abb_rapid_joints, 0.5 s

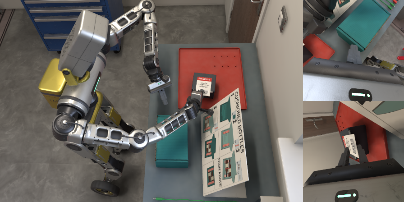R joints 69 -4 -88 47 -61 31 26, 549 206 93, 17 84 -51, 2 -53 -85, 25. L joints 94 59 -109 135 -123 43 38, 384 95 147, 40 -50 -77, -78 -62 0, 0. Torso joints 445. Base. Camera 587 -654 1438, -18 49 -85, 97 23 -7
T_ROB_R: MoveAbsJ [69.3,-4.3,-88.0,46.6,-60.7,30.9,25.9], vmax, fine, tool0;
T_ROB_R: g_MoveTo 25.5;
T_ROB_L: MoveAbsJ [93.9,59.2,-109.1,135.2,-123.4,42.9,37.7], vmax, fine, tool0;
T_ROB_L: g_MoveTo 0.0;
Set_torso [444.8];
Set_base [0.0,0.0,0.0];

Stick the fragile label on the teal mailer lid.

T_ROB_R: MoveAbsJ [68.3,-7.6,-86.6,41.4,-60.0,32.0,22.9], vmax, fine, tool0;
T_ROB_R: g_MoveTo 20.6;
T_ROB_L: MoveAbsJ [93.9,59.2,-109.2,135.2,-123.4,42.8,37.6], vmax, fine, tool0;
